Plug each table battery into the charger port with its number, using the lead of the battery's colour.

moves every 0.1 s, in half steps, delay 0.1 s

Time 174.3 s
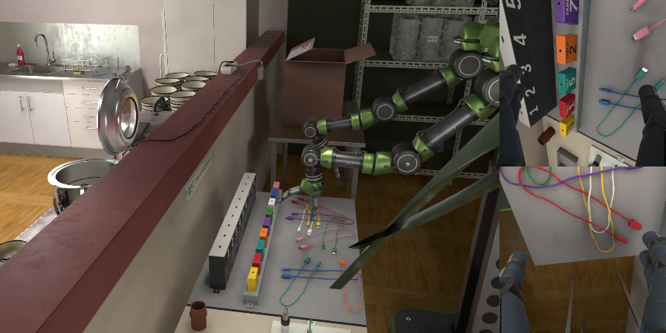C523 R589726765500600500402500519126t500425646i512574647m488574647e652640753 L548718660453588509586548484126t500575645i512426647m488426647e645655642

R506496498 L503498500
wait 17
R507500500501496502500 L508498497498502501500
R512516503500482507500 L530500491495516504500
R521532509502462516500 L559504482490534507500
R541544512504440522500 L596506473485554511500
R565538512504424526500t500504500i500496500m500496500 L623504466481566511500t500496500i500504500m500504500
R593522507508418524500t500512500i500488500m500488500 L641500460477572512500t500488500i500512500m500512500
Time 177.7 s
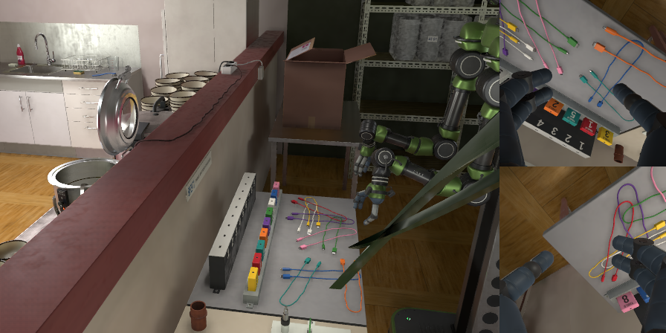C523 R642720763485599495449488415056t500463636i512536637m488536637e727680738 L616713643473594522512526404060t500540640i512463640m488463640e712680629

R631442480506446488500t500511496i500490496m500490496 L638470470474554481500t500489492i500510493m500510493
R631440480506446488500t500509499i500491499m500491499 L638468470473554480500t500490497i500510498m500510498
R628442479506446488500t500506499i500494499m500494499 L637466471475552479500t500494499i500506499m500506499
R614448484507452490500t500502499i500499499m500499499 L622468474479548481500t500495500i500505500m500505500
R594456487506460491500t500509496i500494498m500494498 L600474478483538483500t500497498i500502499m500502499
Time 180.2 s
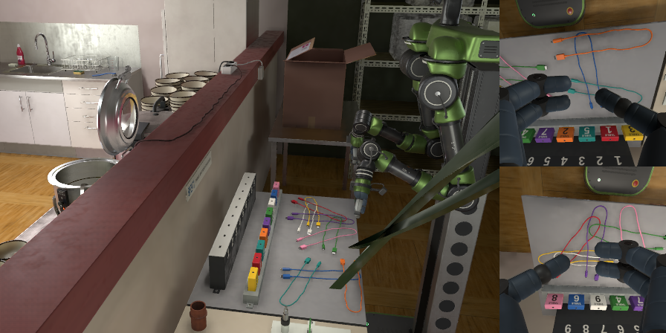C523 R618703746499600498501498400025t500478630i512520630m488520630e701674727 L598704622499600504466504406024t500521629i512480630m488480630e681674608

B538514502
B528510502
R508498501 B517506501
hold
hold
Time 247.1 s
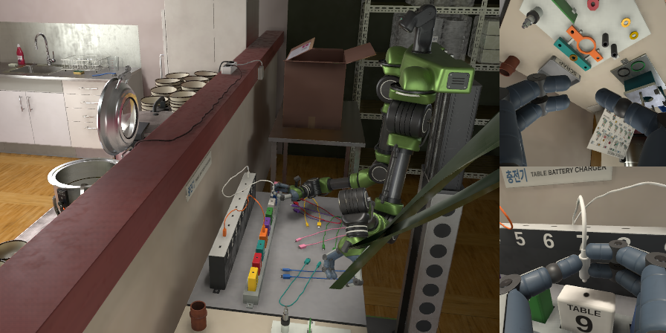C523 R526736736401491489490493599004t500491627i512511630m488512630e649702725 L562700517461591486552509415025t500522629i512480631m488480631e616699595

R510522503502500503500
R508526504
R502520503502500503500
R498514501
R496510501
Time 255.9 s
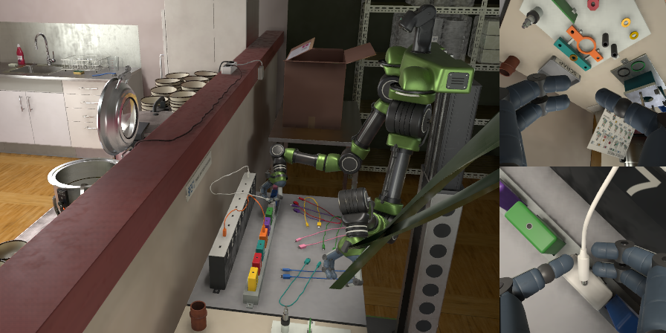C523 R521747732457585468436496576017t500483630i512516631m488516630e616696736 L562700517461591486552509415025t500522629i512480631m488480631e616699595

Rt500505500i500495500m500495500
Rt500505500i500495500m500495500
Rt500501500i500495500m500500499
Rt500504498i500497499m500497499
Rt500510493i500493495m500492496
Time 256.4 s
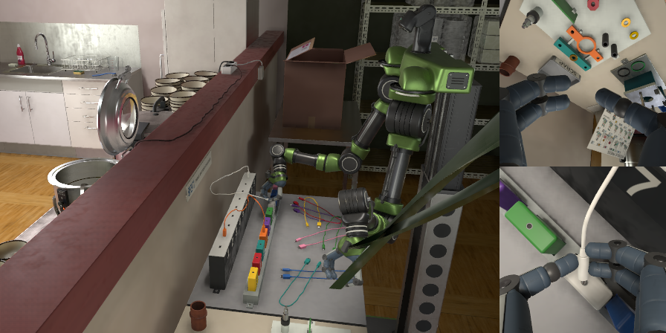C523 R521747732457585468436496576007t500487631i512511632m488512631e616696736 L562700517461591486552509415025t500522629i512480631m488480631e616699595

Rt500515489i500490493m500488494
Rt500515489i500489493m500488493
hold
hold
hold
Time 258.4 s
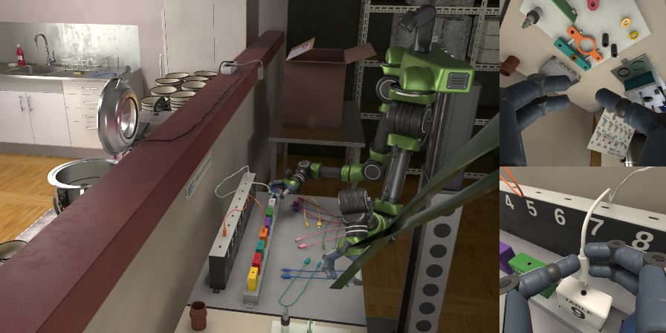C523 R523737735407522470467488594004t500490628i512510630m488511631e643702728 L562700517461591486552509415025t500522629i512480631m488480631e616699595

R515498507479516542500
R515500507479518542500
R514500505480518541500
R511500505487512529500
hold
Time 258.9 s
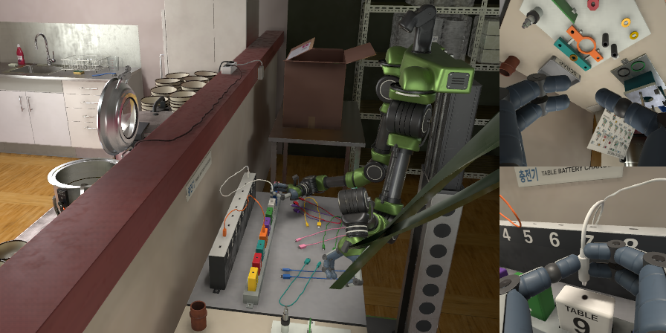C523 R525736736402489481481494598004t500490628i512510630m488511631e644702727 L562700517461591486552509415025t500522629i512480631m488480631e616699595

hold
hold
hold
R506512501501500502500
R507522500503500500500
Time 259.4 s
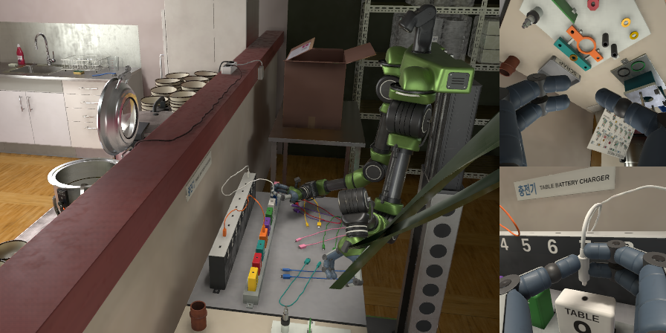C523 R526736737403482484484496599004t500490628i512510630m488511631e643702728 L562700517461591486552509415025t500522629i512480631m488480631e616699595

R506526501
R500520500
R497514500
R497510500
R498510501
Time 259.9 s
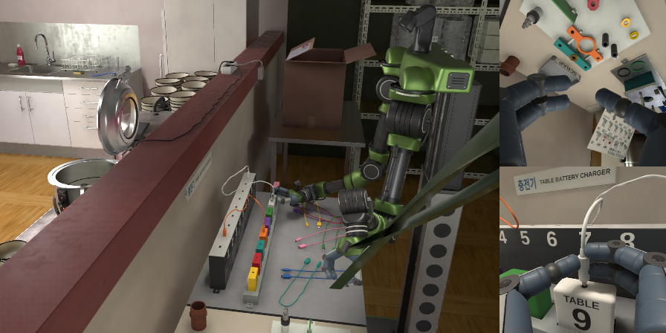C523 R526741736403482484484495599004t500490628i512510630m488511631e641702729 L562700517461591486552509415025t500522629i512480631m488480631e616699595

R501512502
hold
hold
hold
hold
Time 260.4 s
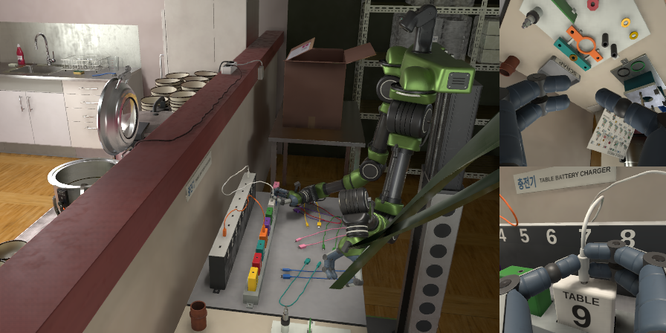C523 R526742737403482484484495599004t500490628i512510630m488511630e639702730 L562700517461591486552509415025t500522629i512480631m488480631e616699595

R503510500
R503514500
R503520500
R503522500
R503526500
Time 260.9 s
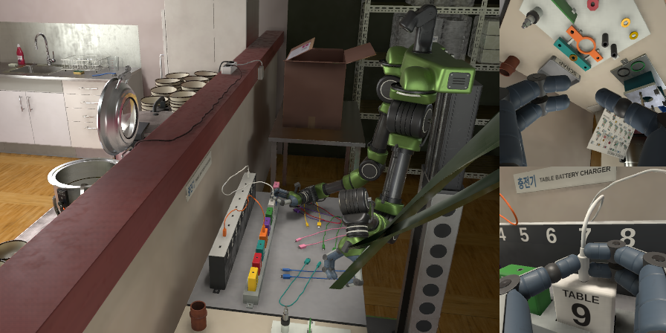C523 R526743736403481484484494599004t500490628i512510630m488511630e639702730 L562700516461591486552509415025t500522629i512480631m488480631e616699595

R500526500500500497500
R503522500499500496500
R503520500
R503512500
R503504500
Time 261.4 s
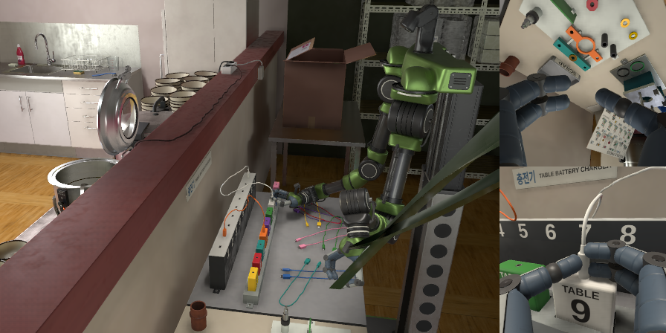C523 R526744736403483484485493599003t500491628i512510631m488511631e638702731 L563700516461591486552509415025t500522629i512480631m488480631e616699595

R503502500
R503500500
hold
hold
hold
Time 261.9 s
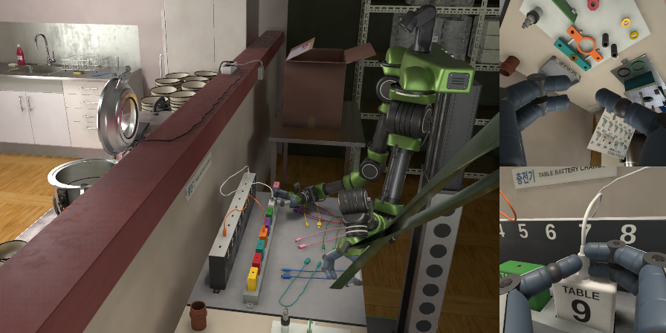C523 R526744736403484484485494599003t500491627i512510631m488511631e639702730 L562700517461591486552509415025t500522629i512480631m488480631e616699595

hold
R504498502500500500500t500506495i500494495m500493495
R517494503501500492500t500496500i500503499m500502499
R536490506503500480500t500488502i500510500m500508500
R559482510504500468500t500488502i500511500m500509500
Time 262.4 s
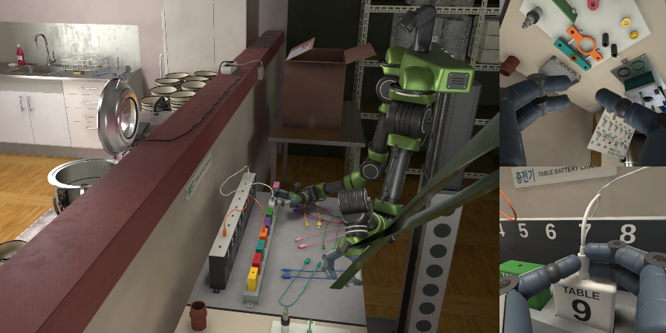C523 R526744737402486484484494599006t500489627i512511630m488513630e640702729 L562700517461591486552509415025t500522629i512480631m488480631e616699595

R575478512507500458500i500509501
R582474515509500454500t500496501i500504500
R582474515508500453500m500501500
R577476514507500455500
R569480514505500459500
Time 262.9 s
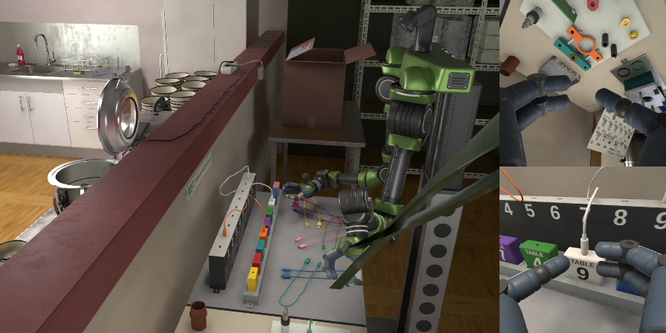C523 R543739739403519483482494598026t500478630i512521630m488521631e660702717 L562700516461591486552509415025t500522629i512480631m488480631e616699595

R549486509505500472500
hold
R511498502
hold
hold
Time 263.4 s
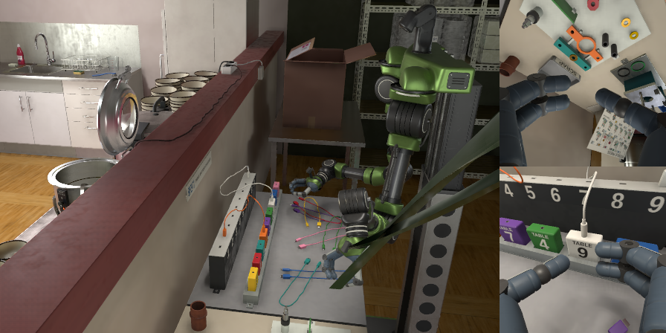C523 R549738740406531484481494598026t500478630i512521630m488521631e663701713 L562700517461591486552509415025t500522629i512480631m488480631e616699595

hold
R507498473511488502500
R512496442522474504500
R517498404536456506500
R518500378546442509500
R517504362551430510500
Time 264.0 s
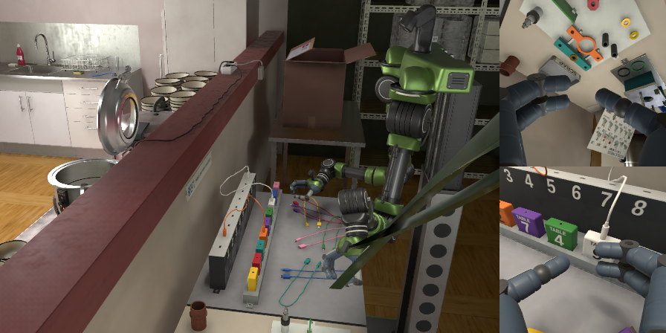C523 R551738730409532474467481593026t500478630i512521630m488521631e665700713 L562700517461591486552509415025t500522629i512480631m488480631e616699595

R514508355554424510500
R507512355555420512500
R503514353555416515500
R498518354555414515500
R495520353555414515500
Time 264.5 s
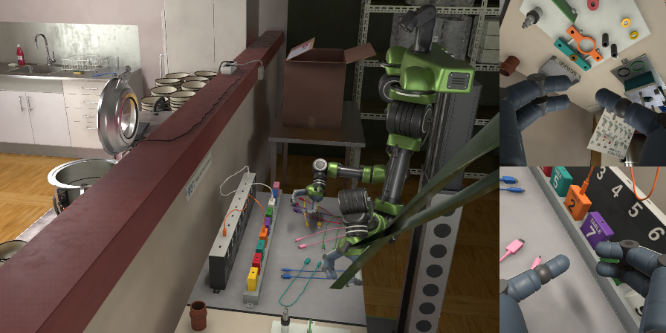C523 R552740699429542444430448549026t500478630i512521630m488521631e665701720 L562700517461591486552509415025t500522629i512480631m488480631e616699595

R491522354556414516500
R488522353554412517500
R485522353554410517500
R484522351556410516500
R481520351556410516500
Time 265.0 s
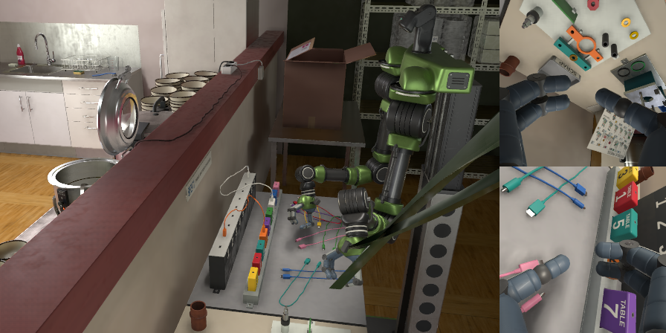C523 R550746666467564430431433472026t500478630i512521630m488521631e640702722 L562700517461591486552509415025t500522629i512480631m488480631e616699595

R480518349557410514500
R480512352557410511500
R482506358559410510500
R487492366561412506500
R496480377561418503500
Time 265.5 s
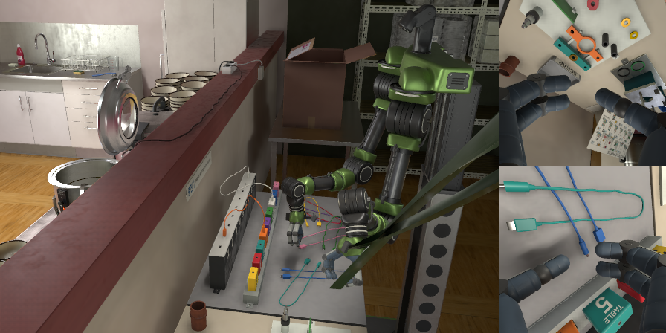C523 R547750636501588452474454415026t500478630i512521630m488521631e612691698 L562700516461591486553509415025t500522629i512480631m488480631e616699595

R505468400556432499500
R513464426548446498500
R512472459533468498500
R510482483
hold
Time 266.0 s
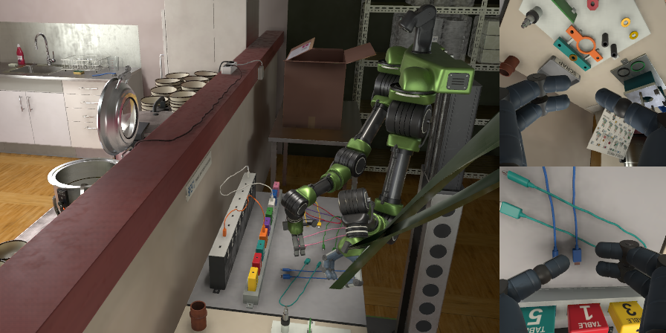C523 R548745621514598484507483402026t500478630i512521630m488521631e601672675 L562700516461591486552509415025t500522629i512480631m488480631e616699595

hold
hold
hold
B500504500
B500513500
